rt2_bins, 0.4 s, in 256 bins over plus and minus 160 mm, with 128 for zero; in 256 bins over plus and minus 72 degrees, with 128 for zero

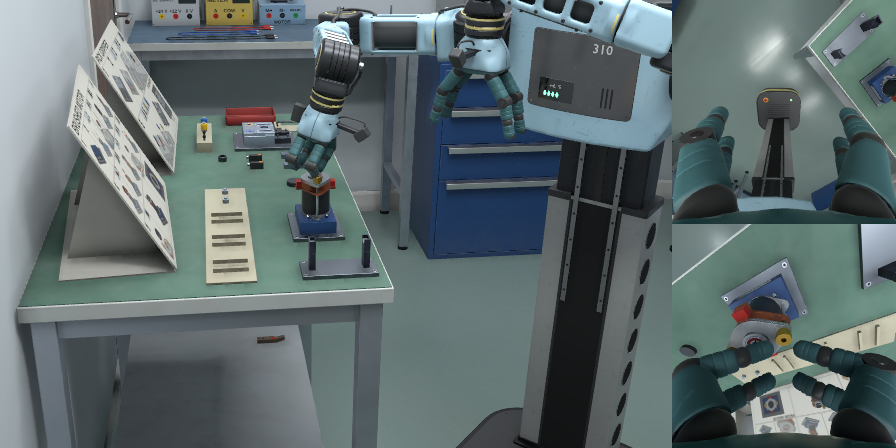R 442 -369 118, 9 -24 -97, 94 33 0, 16, tips 18 -16 109, 19 16 109, -19 16 109, -19 -16 109. L 408 -52 273, 0 0 -100, 0 -100 0, 112, tips 19 66 131, 19 -66 131, -19 -66 131, -19 66 131. Base. Camera 1591 556 657, -74 -55 -40, -60 80 2

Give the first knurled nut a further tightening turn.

0 128 129 125 128 128 128 218 128 128 128 128 128 128 128 128 128 128 128 128 128 128 128 128 128 128 0 128 128 128 128 128 128 128 128 128 128 128 128 128 128 128
